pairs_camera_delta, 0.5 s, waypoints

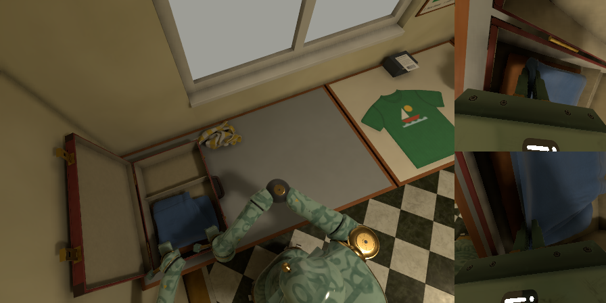R -85 380 996, -35 13 93, -35 -94 0, 8. L -275 440 978, -38 15 91, -35 -94 0, 10. Base. Camera 1110, -7 -41 -91

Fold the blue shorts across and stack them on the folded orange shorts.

R: position x=+2 y=+2 z=-2 rotation rx=-0.4 ry=+0.3 rz=-0.2 grip=+18 | L: position x=-2 y=+3 z=+0 rotation rx=+0.2 ry=-1.0 rz=+0.4 grip=+16 | base forward=+0 left=+0 turn_left=+0.0
